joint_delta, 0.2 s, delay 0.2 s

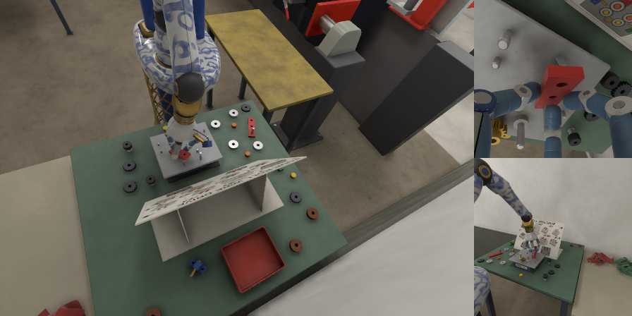R joints 9 30 -1 107 -17 42 92, 506 -126 94, 2 -21 -98, 2 -98 21, 19, tips 0 -22 145, 10 15 142, -11 7 143. Torso joints 576. Base. Camera 914 -190 725, -42 31 -85, 42 90 12

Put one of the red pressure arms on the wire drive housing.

R497527496500497477505509t500497501i510499503m491505503 T499 B500500500
